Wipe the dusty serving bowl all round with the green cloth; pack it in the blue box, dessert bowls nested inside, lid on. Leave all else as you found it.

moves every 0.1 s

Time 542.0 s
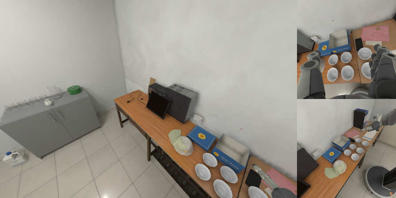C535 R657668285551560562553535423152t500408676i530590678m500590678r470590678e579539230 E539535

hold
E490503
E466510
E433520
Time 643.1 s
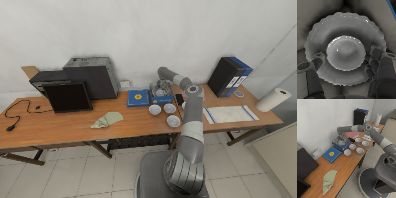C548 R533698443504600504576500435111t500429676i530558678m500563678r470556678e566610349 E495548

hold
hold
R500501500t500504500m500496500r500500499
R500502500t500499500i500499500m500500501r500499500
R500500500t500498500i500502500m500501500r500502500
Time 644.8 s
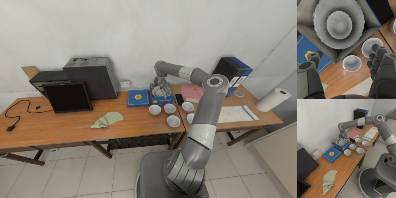C548 R524671417506600508576501435146t500414676i530584678m500583678r470583678e577584336 E495548

R482501453500500499500t500501500e509478482
R482500453500500499500e506478482
R483502454500500499500e504480484
R485513460e503489490
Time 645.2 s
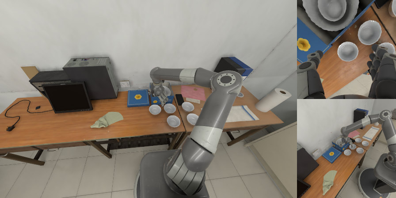C548 R516672397508599510576500435145t500415676i530584678m500583678r470583678e581574328 E495548

R488525468500500500500e501499498
R493536482e501511507
R497538494e501519513
R500532500e501518512
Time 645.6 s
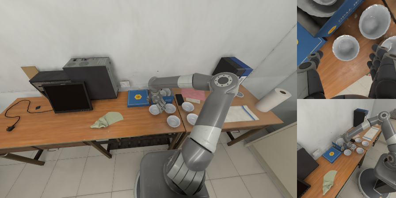C548 R514687390508599509576500435145t500415676i530584678m500583678r470583678e581577329 E495548

R500523500e500513508
R500511499e500507504
hold
hold
hold
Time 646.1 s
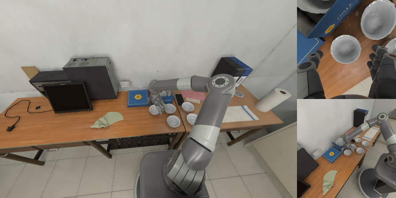C548 R514691390508599509576500435145t500415676i530584678m500583678r470583678e581581331 E495548

hold
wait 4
R501513501t500508500i500492500m500492500r500492500
R501525501t500512500i500488500m500488500r500489500
R500527500i500489500m500489500r500489500
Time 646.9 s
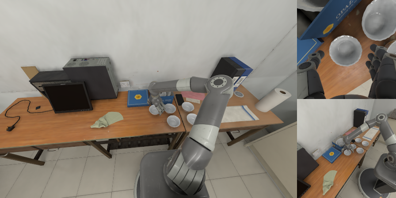C548 R514697390508599509576500435132t500421676i530576679m500576678r470576679e581584333 E495548

R499520499t500507500i500489500m500489500r500489500e500514507
R500511499t500505500i500489500m500489500r500489500
Rt500505500i500490500m500490500r500490500
Rt500507500i500496500m500496500r500496500
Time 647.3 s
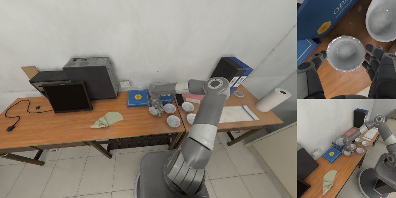C548 R514702390508599509576500435113t500428676i530563678m500564678r470563678e581587335 E495548

Rt500497500i500501500m500499500r500501500
Rt500502501i500499500m500497500r500499500
Rt500508501i500496500m500493500r500496500
Rt500514501i500494500m500492500r500494500
